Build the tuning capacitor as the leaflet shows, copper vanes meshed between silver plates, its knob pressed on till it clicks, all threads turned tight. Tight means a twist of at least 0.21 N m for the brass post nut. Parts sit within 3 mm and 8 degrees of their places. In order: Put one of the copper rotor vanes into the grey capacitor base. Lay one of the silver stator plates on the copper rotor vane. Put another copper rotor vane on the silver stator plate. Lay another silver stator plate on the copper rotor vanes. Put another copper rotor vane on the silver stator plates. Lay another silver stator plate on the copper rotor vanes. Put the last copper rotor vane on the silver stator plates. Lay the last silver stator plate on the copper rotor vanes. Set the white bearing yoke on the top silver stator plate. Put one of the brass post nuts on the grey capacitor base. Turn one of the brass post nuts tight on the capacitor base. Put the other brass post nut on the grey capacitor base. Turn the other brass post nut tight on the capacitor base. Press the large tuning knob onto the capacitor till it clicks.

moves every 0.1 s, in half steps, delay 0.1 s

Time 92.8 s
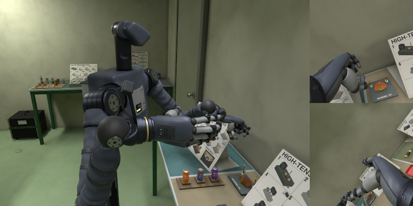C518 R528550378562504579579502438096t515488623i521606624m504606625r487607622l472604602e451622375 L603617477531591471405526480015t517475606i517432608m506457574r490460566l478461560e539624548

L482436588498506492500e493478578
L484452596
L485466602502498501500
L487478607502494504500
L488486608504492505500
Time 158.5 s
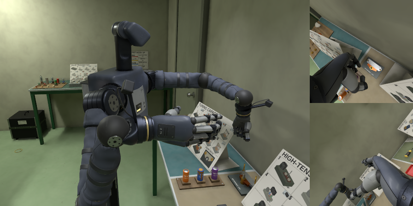C518 R528550379562504579579501438096t515488623i521606624m504606625r487607622l472604602e452622375 L607617466499588453473454415017t517475606i517431608m506456574r490460566l479462559e571561541

L497462501
hold
hold
hold
hold
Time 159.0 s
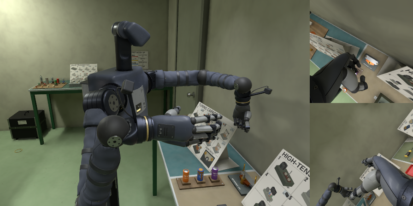C518 R528550379562504579579501438096t515488623i521606624m504606625r487607622l472604602e452622375 L606607466495582444471445422017t517475606i517431608m506456574r490460566l479462559e571559547

hold
L499500502498502499500
L499502502496506500500
L496502502493510500500
L493502507488516500500e495530527
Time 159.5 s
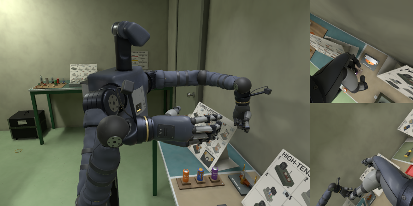C518 R528550378562504579579501438096t515488623i521606624m504606625r487607622l472604602e452622375 L605607466494582443469444423017t517475606i517431608m506456574r490460566l479462559e571560548

L494500513484522499500e490542541
L496498521482524495500e486548548
L497492531478528491500e480552558
L500488540476530485500e471556569
L504482554479530477500e464550576
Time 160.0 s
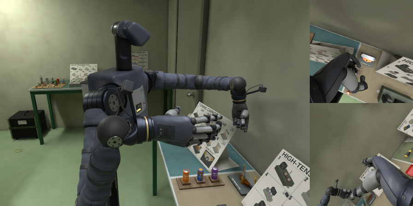C518 R528550378562504579579501438096t515488623i521606624m504606625r487607622l472604602e451622375 L604607469484573433453435441017t517475606i517431608m506456574r490460566l479462559e567570559

L508474566483528470500e456548577
L509468579487526464500e449538581
L508464588495526456500e442528584
L505458593502524452500e439522577
L502454591509522452500e441510571
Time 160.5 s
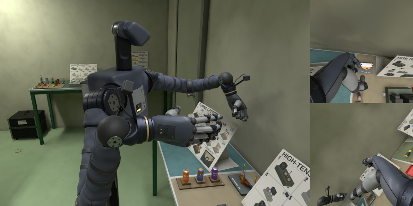C518 R528550378562504579579502438096t515488623i521606624m504606625r487607622l472604602e451622375 L606599488487568428422448465017t517475606i517431608m506456574r490460566l479462559e555582580

L498452586517520451500e441500567
L493452578521520452500e444494559
L489452569523518456500e449486551
L488456556525516461500e457482542
L489462543524514466500e465480532
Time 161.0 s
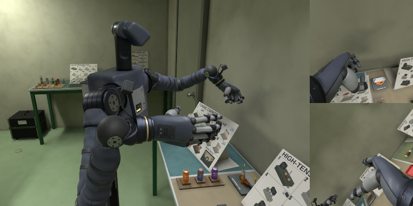C518 R528550379562504579579501438096t515488623i521606624m504606625r487607622l472604602e452622375 L605587512508581441403493478017t517475606i517431608m506456574r490460566l479462559e539581597

L489470529522510473500e475482524
L492478521515506484500e483488515
L495488511508504491500e491496506
hold
hold
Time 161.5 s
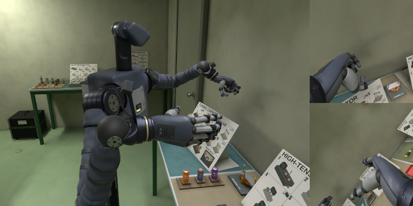C518 R527550378562504579579501438096t515488623i521606624m504606625r487607622l472604602e452622375 L603579520521586454402517488017t517475606i517431608m506456574r490460566l479462559e533578603

L500500500500500500500
L500500500
L500498500498500499500
L497492498490502501500
L493486496482504503500
L492480495473504505500
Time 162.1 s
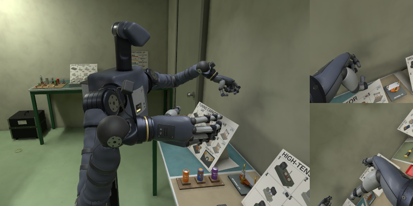C518 R528550378562504579579501438096t515488623i521606624m504606625r487607622l472604602e452622374 L603579520521585452402518488017t517475606i517431608m506456574r490460566l479462559e532577604

L489474495469504504500
L485472493465506504500e462484523
L480472494464508505500e470528510
L469480511471506505500e469578497
L457490530480502506500e466600486
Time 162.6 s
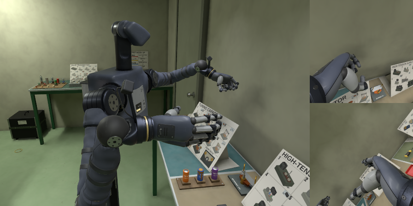C518 R527550378562504579579501438096t515488623i521606624m504606625r487607622l472604602e451622375 L599571517515568428401510489017t517475606i517431608m506456574r490460566l479462559e524575609

L450506549498498503500e458584488
L447526561521496501500
L446538570533494500500
L447546576535494501500
L447552580531492503500
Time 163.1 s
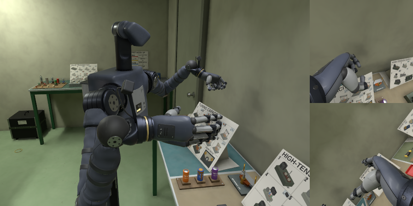C518 R528550379562504579579501438096t515488623i521606624m504606625r487607622l472604602e452622375 L588574529515569429401508488017t517475606i517431608m506456574r490460566l479462559e512596606

L449552581526492504500
L450552582521494504500
L449554584518494505500
L449554584514492504500
L450554582511492505500
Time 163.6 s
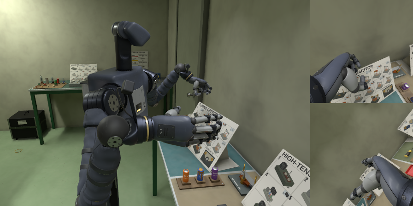C518 R528550379562504579579501438096t515488623i521606624m504606625r487607622l472604602e452622375 L574588551517584448402509483017t517475606i517431608m506456574r490460566l479462559e493612599

L450554582511494505500
L452556583510494506500
L452554583510492506500
L452554583510492504500
L450554582510492504500
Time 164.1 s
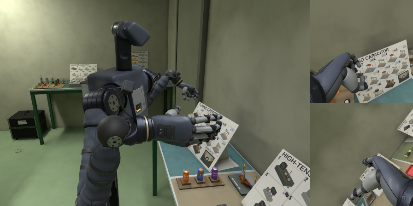C518 R528550378562504579579501438096t515488623i521606624m504606625r487607622l472604602e452622375 L560603574517589457403507476017t517475606i517431608m506456574r490460566l479462559e472621588

L450554582510492504500
L452554583510492504500
L455554583510492504500
L461558584511490505500
L467562583511490505500
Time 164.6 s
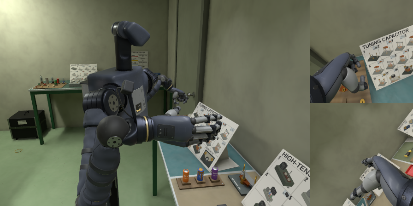C518 R527550378562504579579501438096t515488623i521606624m504606625r487607622l472604602e452622375 L545619599517593467405506469017t517475606i517431608m506456574r490460566l479462559e458623578

L474566583511490505500
L482570581511490505500
L495574579513490506500
L507576575513488506500
L518578573513488506500
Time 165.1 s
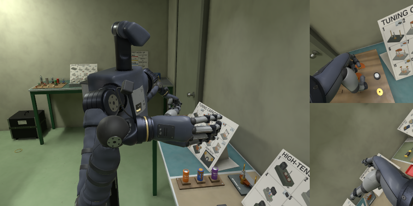C518 R527550378562504579579501438096t515488623i521606624m504606625r487607622l472604602e452622375 L539636620515596477408505462017t517475606i517431608m506456574r490460566l479462559e455623576

L524582567513490506500
L526580559513490506500
L523576553511490505500
L517566537510494504500
L512556519506496502500
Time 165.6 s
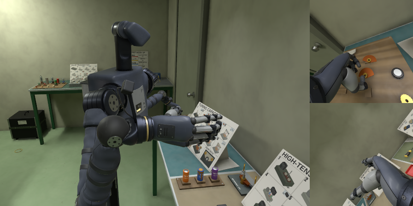C518 R528550379562504579579501438096t515488623i521606624m504606625r487607622l472604602e452622375 L543658639511599488412504454017t517475606i517431608m506456574r490460566l479462559e463626578

L506538506
L503518499
L502506501
hold
hold
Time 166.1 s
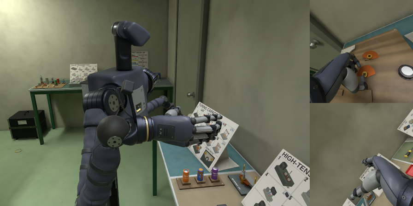C518 R528550378562504579579501438096t515488623i521606624m504606625r487607622l472604602e452622375 L545669643510599492413505451017t517475606i517431608m506456574r490460566l479462559e466627578

hold
hold
L499510497
L499522497
L498528499
L498526499
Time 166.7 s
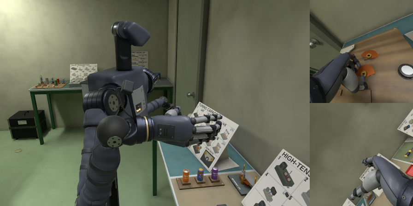C518 R528550378562504579579501438096t515488623i521606624m504606625r487607622l472604602e452622375 L545670643510599492413505451017t517475606i517431608m506456574r490460566l479462559e467628577

L500522500
L500514500
L500506500
L500502500
hold
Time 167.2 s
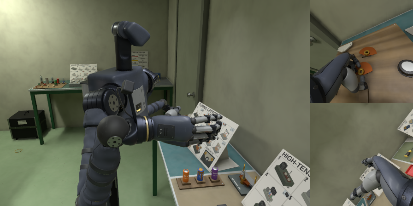C518 R528550379562504579579501438096t515488623i521606624m504606625r487607622l472604602e452622375 L545676643510599492413505451017t517475606i517431608m506456574r490460566l479462559e467629576

Lt501496500i501504500
Lt501495500i501505500
Li501505500
Li500505500
Lt500498500i500505500
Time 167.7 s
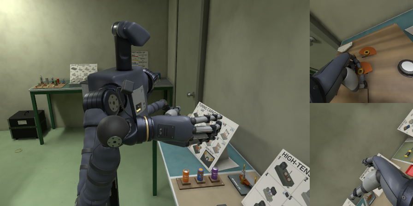C518 R528550379562504579579501438096t515488623i521606624m504606625r487607622l472604602e452622375 L545676643510599492413505451010t517471606i518436608m506456574r490460566l479462559e467629576

Lt500501499i500501499
Lt500498498i500503498m500500498r500500498l500499499
Lt500495497i501505497m500500497r500500497l501500497
Lt500496498m500500497r500500497l501499497
L500494500t500494498i501507497m500500497r500500497
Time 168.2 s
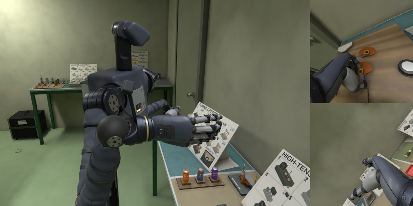C518 R528550379562504579579501438096t515488623i521606624m504606625r487607622l472604602e452622375 L545676643510599492413505451009t517470606i518437607m506456572r490460563l479461557e467629576

L500488500m500500497r500500497l501499498
L500482500m500500497l500500498
L500476500m500500497r500500497l500500498
L500472500
L500474500m500500497r500499497l500499498
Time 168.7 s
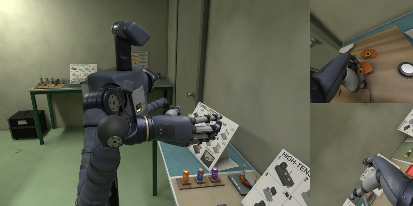C518 R528550379562504579579501438096t515488623i521606624m504606625r487607622l472604602e452622375 L545672643510599492413505451008t517470606i518437608m506456567r490460559l479460554e467628577

L498484499
Lm500500497l500499498
L500500500m500499498r500499499l500499499
hold
L501496498500502500500
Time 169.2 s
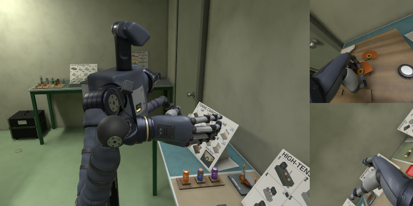C518 R528550379562504579579501438096t515488623i521606624m504606625r487607622l472604602e452622375 L544669643510599492413505451008t517470606i518437608m506456563r490458557l478459551e466627577

L500476488501506498500t500496498i501506498r499499499
L499452476502510497500t500497498
L497438456506516494500
L497430437510524492500e466498479
L497428422511530490500e464498475
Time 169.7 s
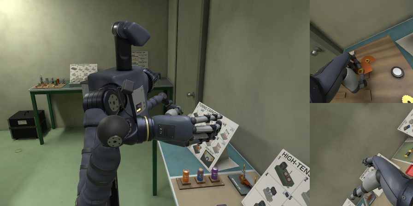C518 R528550379562504579579501438096t515488623i521606624m504606625r487607622l472604602e452622375 L545659636513599494409510461009t517470606i518437608m506455563r490457556l478459551e462626576

L499426416511532490500i501505498e463494479
L500428415513534491500
L502430414511534493500
L507436410509532494500
L514440407507532497500t500498499m500500501r500500501
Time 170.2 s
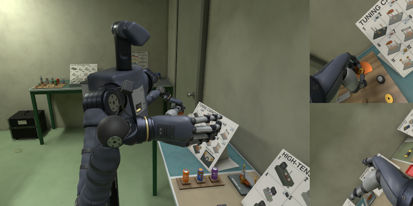C518 R528550379562504579579501438096t515488623i521606624m504606625r487607622l472604602e451622375 L545639613520598501402520491009t517470606i518437608m506455563r490457556l478459551e452625571

L520448404504530500500
L527454401502528501500
L534460401499528502500
L539466401496526502500e544504532
L542472404495524504500e556506535
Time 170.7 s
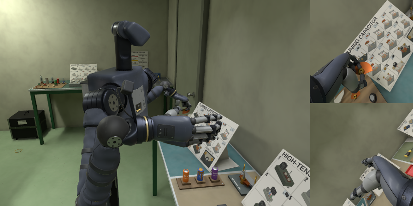C518 R527550378562504579579501438096t515488623i521606624m504606625r487607622l472604602e451622375 L552626587519598499404519518009t517470607i518437608m506455564r490457557l478458551e453622575

L545476403494522506500e565502539
L546476401492522505500
L546476401492522505500
L545478403492522505500
L545478403491520504500
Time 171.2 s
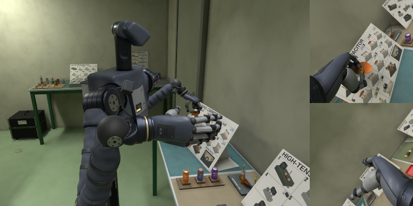C518 R528550379562504579579501438096t515488623i521606624m504606625r487607622l472604602e451622375 L564620559513599490409516537009t517470607i518437608m506455564r490457557l478458551e471623586

L544480400492516502500
L542482399493512500500
L541484398492506497500e590500493
L539488397492498495500e586508476
L537492396493492493500e583514462
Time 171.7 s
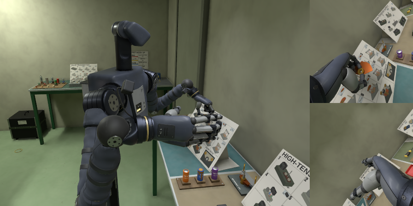C518 R528550379562504579579501438096t515488623i521606624m504606625r487607622l472604602e451622375 L576615532511598483413518546009t517470607i518437608m506455564r490457557l478458551e497621591

L536496395494486491500e580522444
L535500392494478491500e572532423
L532502390492474490500e562538402
L532504390493470489500
L531508392493468489500
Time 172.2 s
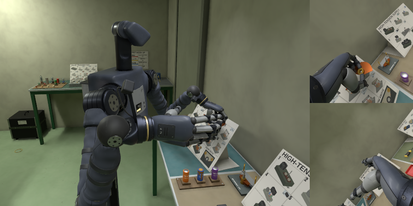C518 R528550379562504579579501438096t515488623i521606624m504606625r487607622l472604602e451622375 L585615506520596481408525531009t517470607i518437608m506455564r490457557l478459551e518627574

L533514395493466493500
L536522402492466497500
L537532415493464503500
L538542429495464508500e518498415
L539548446494466513500e534484446
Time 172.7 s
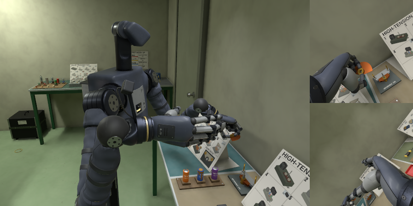C518 R528550378562504579579502438096t515488623i521606624m504606625r487607622l472604602e451622375 L596622477528594483404528496009t517470607i518437608m506455564r490457557l478459551e526634541

L538554462497466517500e541476462
L536558473497466519500e528480456
L537558476497468519500
L531560477500470519500
L527558479501474517500
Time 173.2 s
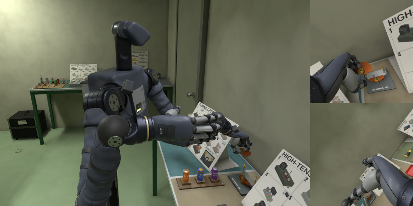C518 R528550379562504579579501438096t515488623i521606624m504606625r487607622l472604602e451622375 L606637468517598488407512465009t517470607i518437608m506455564r490457557l478459551e533629527

L520554487500482512500
L513548494500488504500
L506532499501494503500
L500514500
hold
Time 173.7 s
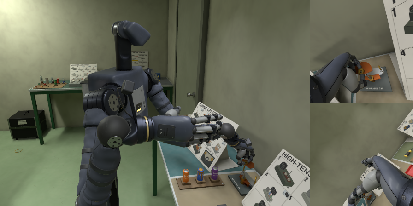C518 R528550379562504579579502438096t515488623i521606624m504606625r487607622l472604602e451622375 L609649465510599490412504453009t517470607i518437608m506455564r490457557l478459551e533627518

L500500500
hold
hold
L498512499
L498524496500498500500
L497530493
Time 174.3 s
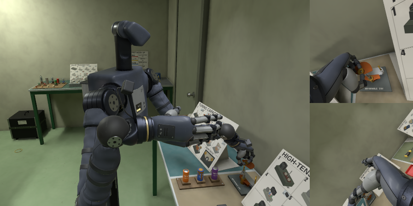C518 R528550378562504579579502438096t515488623i521606624m504606625r487607622l472604602e451622375 L610650465510599490412505454009t517470607i518437608m506455564r490457557l478459551e533628518

L499528494
L498526499
L500520500
L499510502
hold
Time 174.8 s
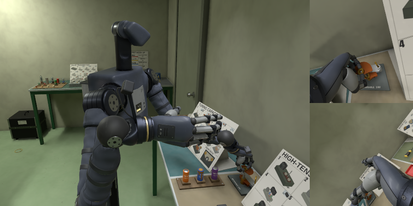C518 R528550378562504579579502438096t515488623i521606624m504606625r487607622l472604602e451622375 L609657464510599491412504453009t517470607i518437608m506455564r490457557l478459551e531629518

hold
hold
L500518500e502502508
L499536502498500499500e505502518
L501544503e506500520
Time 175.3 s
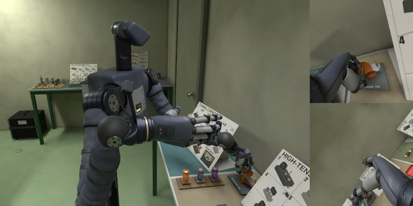C518 R528550378562504579579501438096t515488623i521606624m504606625r487607622l472604602e451622375 L609660464510599490412504453009t517470607i518437608m506455564r490457557l478459551e531629519

L501540503i501504498e504500512
L500528500t500499500i500501500
L500514500t500501500i500499500
Lt500502500i500498500
Lt500504500i500497500
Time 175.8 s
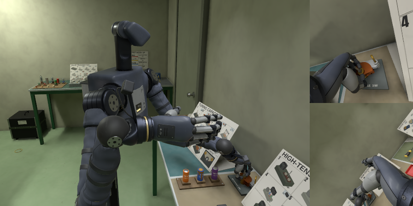C518 R528550378562504579579502438096t515488623i521606624m504606625r487607622l472604602e451622375 L609669464511599490412505453010t517471607i518436609m506455564r490457557l478459551e532629521

Lt499505500i499496499
Lt499503500i499496500m500501504r500500503l500501501
Lm500501507r500500504l501502505
Li500499500m500501507r500500504l500501504
L500494500m500500505r500502505
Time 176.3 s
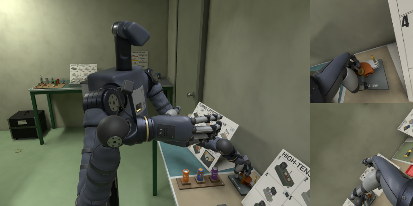C518 R528550378562504579579501438096t515488623i521606624m504606625r487607622l472604602e451622375 L609668464511599490412505453017t517475607i517431608m506456568r490458560l478460553e532629521

L500488500m500500503l500500502
L499482502m500500502r500502503
L499476502r500500502l501500502
L500468500m500500501
L500462500r500500501l500500502
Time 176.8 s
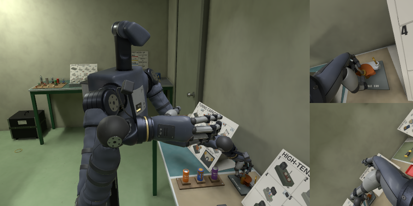C518 R528550378562504579579501438096t515488623i521606624m504606625r487607622l472604602e451622375 L609664464511599490412505453017t516475607i517431608m506457574r490460565l478460558e532629521

L500458500l500500501
L499452502501500498500t501499499i500501499l501501501
L495438511499506490500i500501500
L491422525498512480500e503506547
L488410535500518474500e504506562
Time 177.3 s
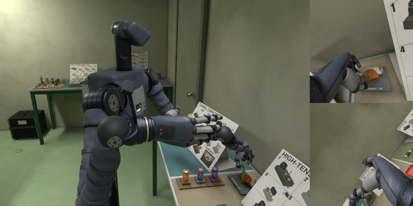C518 R528550378562504579579502438096t515488623i521606624m504606625r487607622l472604602e451622375 L609650466516598489411509455016t517475606i517432608m506457574r490460566l479461559e534628522

L486402536500520469500e504502564
L485400538500520469500e507498564
L487400539502518471500e510492563
L487404546504516472500
L487410558504514474500
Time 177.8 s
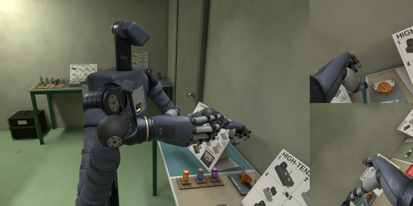C518 R528550378562504579579501438096t515488623i521606624m504606625r487607622l472604602e452622375 L606622476540590485411535472015t517475606i517432608m506457574r490460566l479461559e535628539

L488424575503510481500
L488436590503504488500e498482582
L487452599503500495500e493478586
L490466602e484478585
L492478606501494503500e474478586
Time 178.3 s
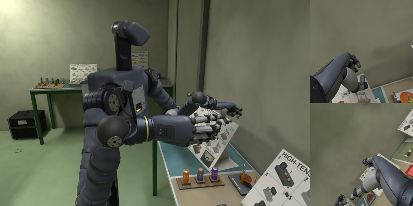C518 R528550379562504579579501438096t515488623i521606624m504606625r487607622l472604602e451622375 L603605496551585485415547478015t517475606i517432608m506457574r490460566l479461559e535623560

L491486608501492506500
L490490610502490508500
L492492611501490510500
L492492611501490510500
L492492611502490508500
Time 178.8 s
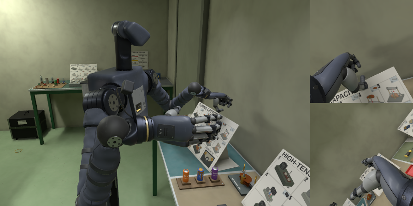C518 R528550379562504579579501438096t515488623i521606624m504606625r487607622l472604602e451622375 L600601529546588489414542472015t517475606i517432608m506457574r490460566l479461559e525617583

L490492610504490509500
L490492610504488509500
L492492611502488508500
L493492612502490508500
L492492611502490508500
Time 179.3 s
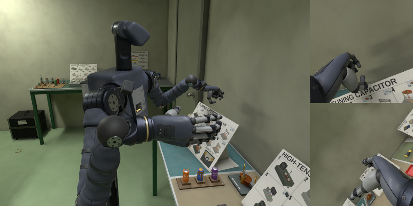C518 R528550378562504579579501438096t515488623i521606624m504606625r487607622l472604602e451622375 L597599559539592495413535464015t517475606i517432608m506457574r490460566l479461559e509612596

L492492611503488507500
L490496610502488508500e468496510
L488498608504488509500
L484504608502486508500
L479514608499482509500
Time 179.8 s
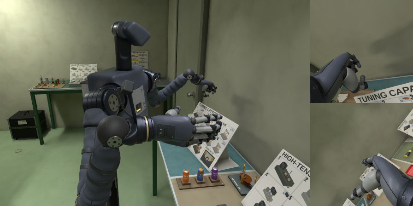C518 R528550379562504579579501438096t515488623i521606624m504606625r487607622l472604602e451622375 L594598586533594499414529457015t517475606i517432608m506457574r490460566l479461559e499611599

L474522604499480509500
L469530601499478509500
L463540595499474509500
L459548590496472510500e467510493
L457552584496472510500
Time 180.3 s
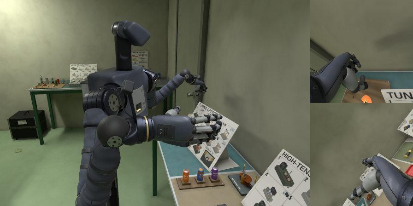C518 R528550379562504579579501438096t515488623i521606624m504606625r487607622l472604602e451622375 L585607617524597503424520439015t517475606i517432608m506457574r490460566l479461559e492614597

L454556580497472508500
L453560579497470508500
L453560579496470510500
L454560580497470508500
L454560580497470508500
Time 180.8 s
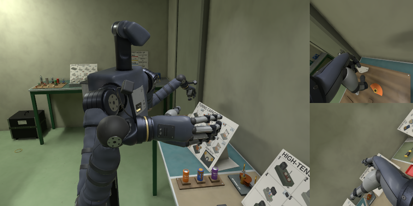C518 R528550378562504579579501438096t515488623i521606624m504606625r487607622l472604602e451622375 L571622639515599504442512420015t517475606i517432608m506457574r490460566l479461559e484617594

L453560579497470508500e488502497
L453560579497470508500e492500502
L453562579497470505500e497500501
L453560579497472505500
L453560579495472504500
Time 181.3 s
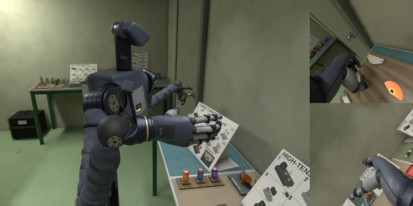C518 R528550379562504579579501438096t515488623i521606624m504606625r487607622l472604602e452622375 L558639660508600503466505406015t517475606i517432608m506457574r490460566l479461559e482618593

L454560580493472500500
L454562580492474497500
L455562578490474496500
L458562570489478495500
L465560559490482496500
